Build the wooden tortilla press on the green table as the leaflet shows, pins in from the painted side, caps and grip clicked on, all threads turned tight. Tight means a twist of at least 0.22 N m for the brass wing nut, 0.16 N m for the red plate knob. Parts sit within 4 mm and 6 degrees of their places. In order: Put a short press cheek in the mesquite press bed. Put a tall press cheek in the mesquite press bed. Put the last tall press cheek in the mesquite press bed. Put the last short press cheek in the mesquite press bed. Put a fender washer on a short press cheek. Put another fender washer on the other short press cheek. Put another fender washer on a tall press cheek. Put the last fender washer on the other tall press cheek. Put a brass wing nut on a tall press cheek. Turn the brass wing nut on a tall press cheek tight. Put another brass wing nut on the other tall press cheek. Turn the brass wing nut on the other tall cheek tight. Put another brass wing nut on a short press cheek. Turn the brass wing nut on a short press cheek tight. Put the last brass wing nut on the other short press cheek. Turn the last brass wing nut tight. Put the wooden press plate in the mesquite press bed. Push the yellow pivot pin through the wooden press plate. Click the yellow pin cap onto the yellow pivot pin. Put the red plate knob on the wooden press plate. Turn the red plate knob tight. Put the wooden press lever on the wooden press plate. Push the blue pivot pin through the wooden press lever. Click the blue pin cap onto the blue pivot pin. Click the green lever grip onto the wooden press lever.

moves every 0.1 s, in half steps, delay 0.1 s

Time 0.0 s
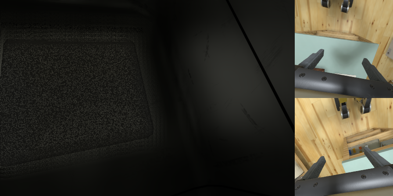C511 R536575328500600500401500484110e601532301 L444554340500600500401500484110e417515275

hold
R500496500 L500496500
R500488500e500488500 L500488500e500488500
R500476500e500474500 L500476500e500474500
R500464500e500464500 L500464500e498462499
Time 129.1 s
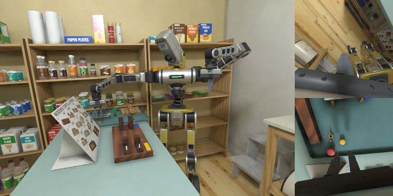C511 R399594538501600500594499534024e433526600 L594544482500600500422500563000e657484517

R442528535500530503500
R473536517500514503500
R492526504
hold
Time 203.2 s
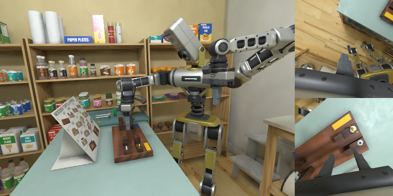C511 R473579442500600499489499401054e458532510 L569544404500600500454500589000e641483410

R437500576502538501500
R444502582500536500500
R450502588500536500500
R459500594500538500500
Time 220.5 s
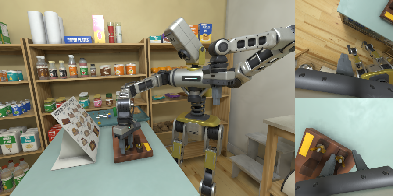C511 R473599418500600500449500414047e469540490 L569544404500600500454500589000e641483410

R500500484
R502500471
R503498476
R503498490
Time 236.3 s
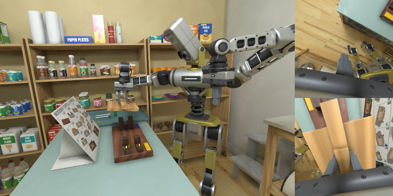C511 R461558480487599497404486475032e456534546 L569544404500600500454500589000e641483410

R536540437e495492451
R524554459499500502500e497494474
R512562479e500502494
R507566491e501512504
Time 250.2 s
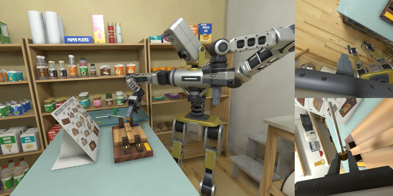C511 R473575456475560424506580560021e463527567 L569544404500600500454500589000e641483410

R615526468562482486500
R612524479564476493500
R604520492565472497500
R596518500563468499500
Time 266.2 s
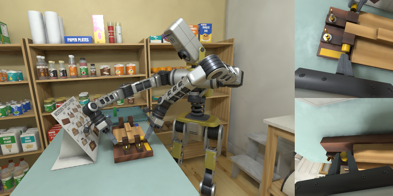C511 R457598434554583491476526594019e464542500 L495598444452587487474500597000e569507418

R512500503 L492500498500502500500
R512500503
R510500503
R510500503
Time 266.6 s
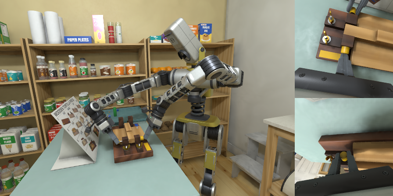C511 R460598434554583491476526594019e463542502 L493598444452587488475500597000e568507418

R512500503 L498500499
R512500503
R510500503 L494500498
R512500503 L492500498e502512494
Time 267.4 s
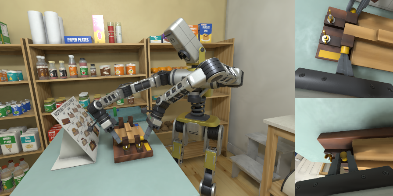C511 R462597435553584489477526594019e461542506 L493598444453588488475500597000e569510417

R510504503 L493494496
R504504501 L497494497
R500504500 L502498499
R496502499 L506500500
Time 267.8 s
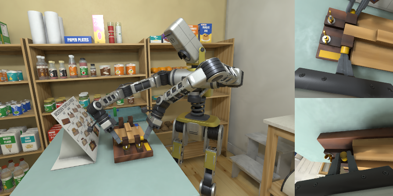C511 R462597435554584490476526594019e461542506 L493598444452587488475500597000e569510417

R494500498 L510500501
R494500498 L510500503
hold
hold
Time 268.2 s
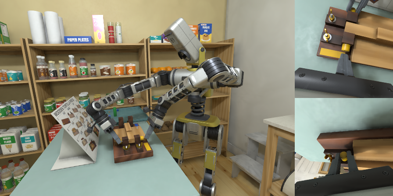C511 R461598435555583491476526593019e462543504 L495598444452587488475500597000e570510416

hold
R500500500500500500500
hold
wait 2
R498500499500500500514 L515480504
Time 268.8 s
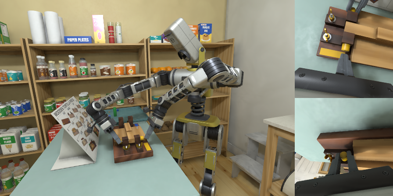C511 R461598435555583491476526593019e462543504 L495598444452587488475500597000e570510416

R498496499 L532456505
R500468500 L540432497501498498500
R497436503500502500500 L543420487504496495500e549434487
R490412522505510504500 L556426472505496489500
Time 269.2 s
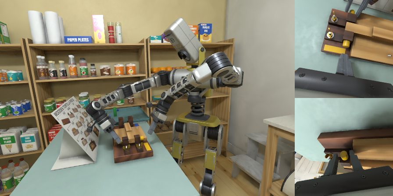C511 R461595435555583491476526594033e462542504 L501589444452587487475500597000e575503414

R485410548513518506514 L571438460506494485500
R475438580521530508500 L582448452509494484500
R468472607526540511500 L582452450509494482500
R464492623528546512500e483478620 L582454450507492481500
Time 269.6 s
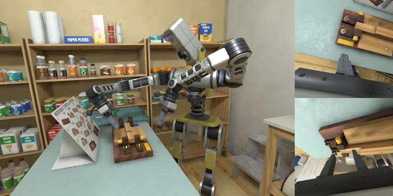C511 R458579444550586491488517598047e457534516 L515575437460591490471498596000e591492408

R461500624527548514500e493476614 L582452450507492481500
R457504623527550514500e504480611 L585452449507492481500
R450504619525552513500e511480601 L585452449507494481500
R439502614523552513500 L584454451507494481500
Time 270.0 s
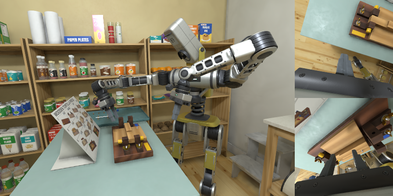C511 R450578470538592493522498598047e455530541 L532565426473596493465497594000e610488404

R430502609521552514500 L584452451505492481500
R423502603518550516500 L585452449505492481500e574494508
R416502599517550515500 L585452449505492481500e570496511
R408502592515550514500 L583452448505492481500e563500511
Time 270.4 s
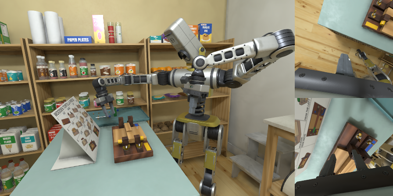C511 R436578494526597495558489581047e459527558 L550555415485599496460498592000e628488404

R402502585514550516500 L578454451505492481500e553502511
R399502580512550516500 L563464461504494485500e539502509
R397502577510548515500 L545474473503496488500e527500508
R396510575508546517500 L525486486
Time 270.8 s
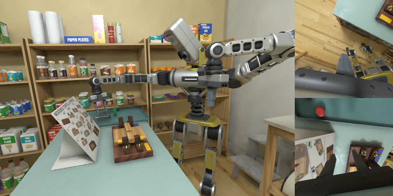C511 R415578513514599497585490552047e461526563 L566545406497600499456500590000e640488407

R402520568506544516500 L508496494
R423534553504536514500
R446548537504524509500
R467560522502514507500
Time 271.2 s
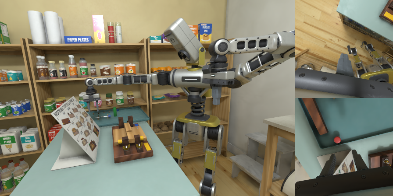C511 R396582527503600499597497523047e459527559 L569544404500600500455500589000e641488407

R483566510501506504500
R493560504499502502500
R498550499
R501528498
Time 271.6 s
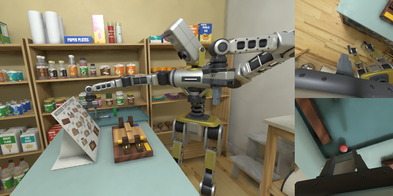C511 R391595531501600500599499516047e458531555 L569544404500600500455500589000e641488407

R500510500
R500500500
hold
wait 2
R500514500
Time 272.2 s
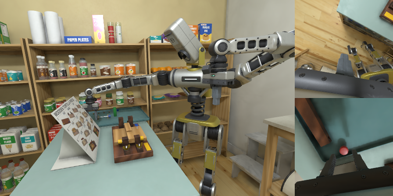C511 R391599531500600500599500516047e458532554 L569544404500600500455500589000e641488407

R500530500
R500536500502502501500
R500534500
R500532500
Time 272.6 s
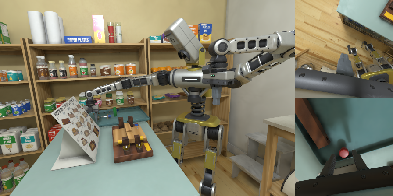C511 R391604531500600500599500516047e458533553 L569544404500600500455500589000e641488407

R500526500
R500516500
hold
R500500500
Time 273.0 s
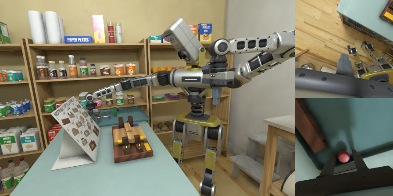C511 R391609531500600501599500515047e458536551 L569544404500600500455500589000e641488407

R500500500500498500460
R500500500500500500460
R500500500500500500468
hold
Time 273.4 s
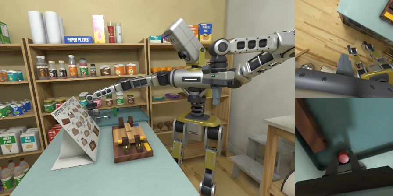C511 R391609531500600500599500515028e458536551 L569544404500600500455500589000e641488407

hold
hold
R500468500
R500434500
R500408500
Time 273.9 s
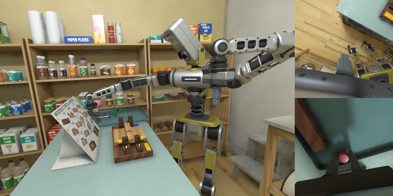C511 R391607531500600501599500516028e458535552 L569544404500600500455500589000e641488407

R500400500
R500396500
R502396499
R513400489e501472511
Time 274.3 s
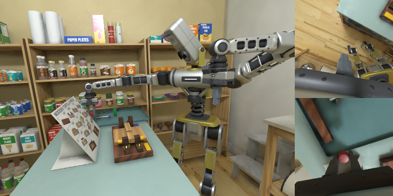C511 R391586531500600500599500516028e459529556 L569544404500600500455500589000e641488407

R527410478
R551442460
R568474449
R563492451
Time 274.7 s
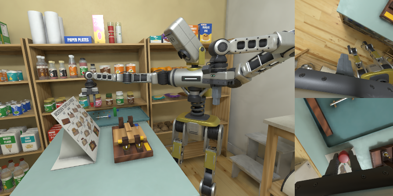C511 R397568526500600501599500516028e460524560 L569544404500600500455500589000e641488407

R545500465
R524504482
R508502494
hold
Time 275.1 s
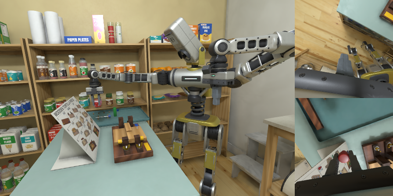C511 R407567519500600501599500516028e462524564 L569544404500600500455500589000e641488407

R501500498
hold
B500500506
B500500515
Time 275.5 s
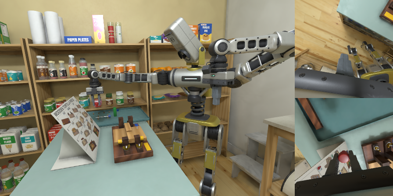C511 R407567518500600501599500516028e462524564 L569544404500600500455500589000e641488407

B500500526
R501500498 L502500499 B500500537
B500500547
R501500498 B500500556
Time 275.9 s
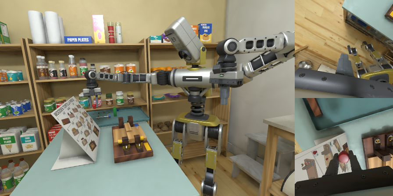C511 R407567503500600500597500524028e458524555 L579544403500600500447500585000e648488411

R501500498 B500500563
L502500501 B500500570
R501498498 L502500501500498500500 B500500575
B500500578
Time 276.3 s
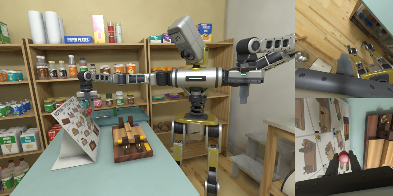C511 R412567469500600501590500543028e452524532 L600544405500600500432500573000e666488425

B500500580
R500500500 B500500580
B500500579
B500500577
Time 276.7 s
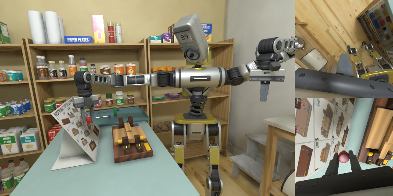C511 R427567430500600501578500563028e451524500 L624544412500600500416500554000e683488448

B500500573
B500500567
R498500501 B500500560
B500500552
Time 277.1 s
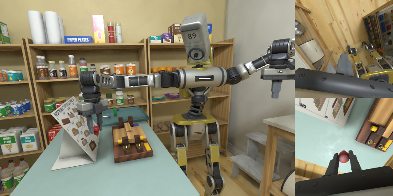C511 R447567399500600501563500578028e456524472 L644544423500600500406500535000e695488471

B500500542
R498500501 L499500498 B500500532
B500500521
R498500501 B500500511
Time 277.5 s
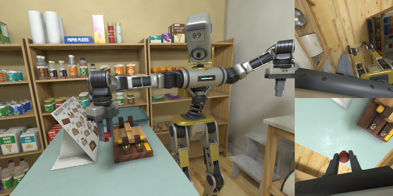C511 R461567384500600501553500585028e462524456 L654544431500600500403500524000e699488486

R496500502 L497500499500502500500 B496500503
B486500500
R499500503 B472500499
B459500500
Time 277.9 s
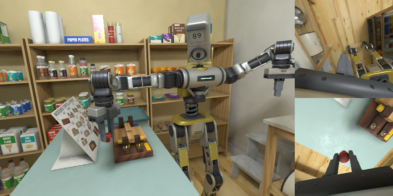C511 R461568386500600501553499585028e463524456 L653544434500600500403500524000e698488490

R500498504497500499500 B449500500
B442500501
B438500500
B436500500
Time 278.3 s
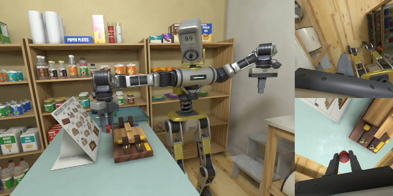C511 R456567408500600500553500585028e457524476 L648544456500600500403500524000e693488510

B437500500
B441500501
B448500501
B458500500
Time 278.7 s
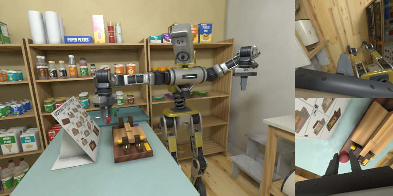C511 R449567434500600500552500585028e450524502 L641544482500600500403500524000e687488536

B470500500
B483500500
B494500498
B500500490
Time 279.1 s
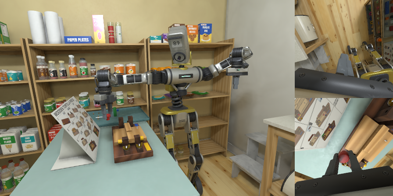C511 R446567445500600499552500585028e447524516 L638543494500600499403500524000e683488550

B501500477
R496500502 B500500463
B500500450
R497500504 L497500499 B499500440
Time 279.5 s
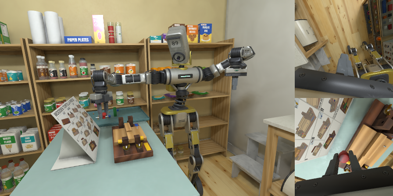C511 R436567455500600500559500581028e444524523 L632544487500600500405500532000e681488542

B499500432
B500500427
R498500501 B500500424
B500500424
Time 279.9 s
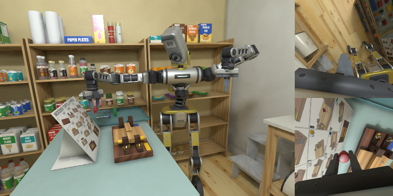C511 R415567484500600500574500567028e436524548 L613544476500600500414500550000e673488520

B500500427
B500500432
B500500439
B500500449
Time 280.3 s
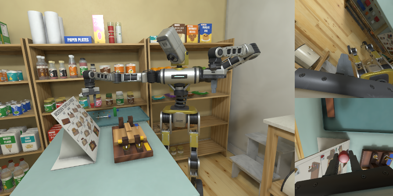C511 R399567518500600500587500550028e434524577 L591544468500600500426500567000e659488498

B500500461
R501498498 B500500474
R502498497 L503500499 B500500488
R503500495
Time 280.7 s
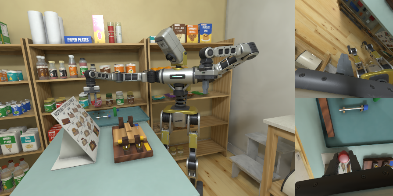C511 R395567535500600500592500540028e436524593 L580544466500600500434500575000e650488487

R502500497 L503500499
hold
hold
R522500487500482500500
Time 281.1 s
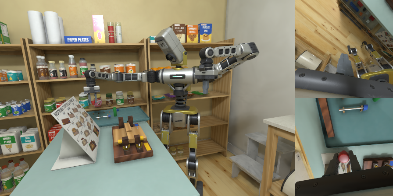C511 R395567535500600500591500540028e436524593 L581544466500600500434500575000e650488487

R544500473500464500500
R564500461500448500500
R575500456500438500500
R579500452500434500500
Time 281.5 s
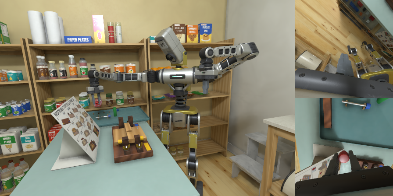C511 R405567529500600500576501565028e436524593 L581544466500600500434500575000e650488487

R582500451500432500500
R583500449501432498500
R583500449501432498500
R582500451500432500500
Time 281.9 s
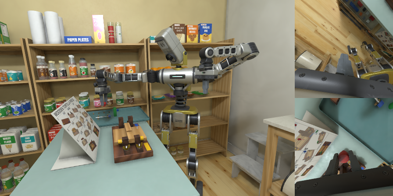C511 R423567518500600500535500594028e435525589 L581544466500600500434500575000e650488487

R582500451500432500500
R582500451500432500500e497498450
R582500451500432500500e501500447
R580500450498434499500e503504444
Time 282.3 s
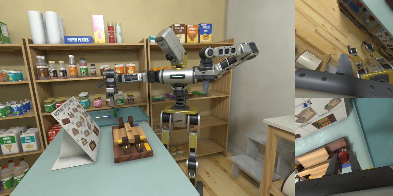C511 R440567507499600500485500599028e435526579 L581544466500600500434500575000e650488487

R582502451501434498500
R582500451500432500500
R582500451500432500500
R582502451500432500500
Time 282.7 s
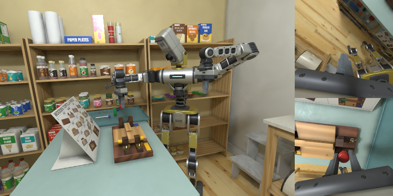C511 R458567497499600500439500579028e436527566 L581544466500600500434500575000e650488487

R579508452500434500500
R573522455498440499500
R564538461498448499500e522512450
R547550472500462500500e519516465
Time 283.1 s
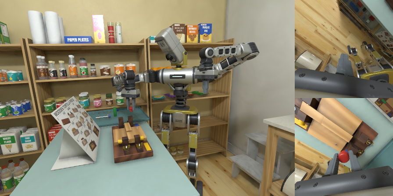C511 R474571487500600500410500543028e440529551 L581544466500600500434500575000e650488487

R530558481500474500500e513522478
R515566490500486500500e507528492
R506566497e503524499
R503558499
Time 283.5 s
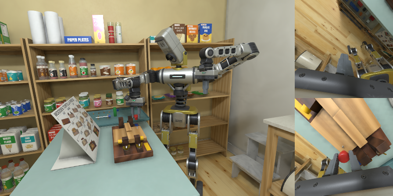C511 R480583483499600500404499527028e444534545 L581544466500600500434500575000e650488487

R500548500498500499500
R500528500
hold
hold
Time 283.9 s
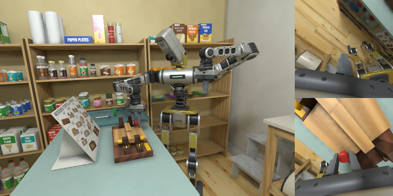C511 R480592483500600499404500527028e444537546 L581544466500600500434500575000e650488487

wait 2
R500500500
R502502501
R503506499502500501500
R503508499
R500508500
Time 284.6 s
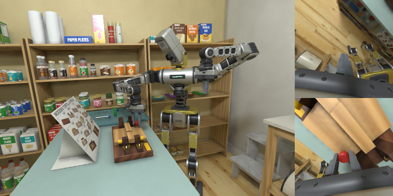C511 R480593483500600500404500527028e444538545 L581544466500600500434500575000e650488487

R500508500
R500510500
R500510500
R500510500
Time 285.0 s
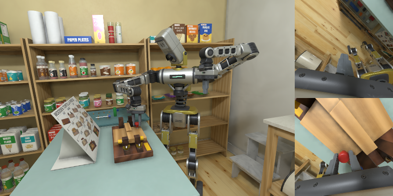C511 R480595483499600500404499527028e444538545 L581544466500600500434500575000e650488487

R500508500
R500508500
hold
hold
